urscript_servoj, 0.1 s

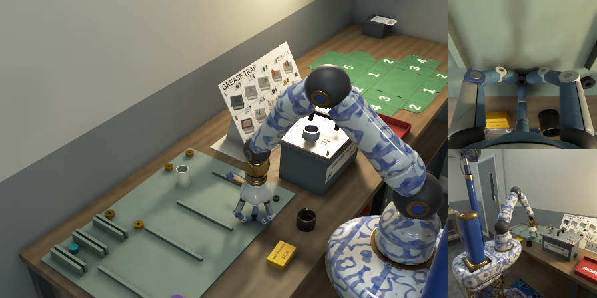R joints -22 38 -17 115 21 30 109, 471 55 8, 0 0 -100, -50 -87 0, 16, tips 0 -16 131, 13 8 131, -14 8 131. Torso joints 578. Base. Camera -132 975 1057, 50 -64 -59, -79 -61 -1
servoj([-0.3763, 0.6587, -0.2942, 2.0131, 0.3686, 0.5173, 1.9072])
rq_move(226)
set_thumb([0.000, -0.016, 0.131])
set_index([0.013, 0.008, 0.131])
set_middle([-0.014, 0.008, 0.131])
set_torso([0.578])
set_base([0.000, 0.000, 0.0000])

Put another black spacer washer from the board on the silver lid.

servoj([-0.3798, 0.6458, -0.2996, 2.0166, 0.3628, 0.5265, 1.9066])
rq_move(252)
set_thumb([0.000, -0.005, 0.124])
set_index([-0.001, -0.001, 0.119])
set_middle([0.001, 0.000, 0.120])
set_base([0.000, 0.000, 0.0001])
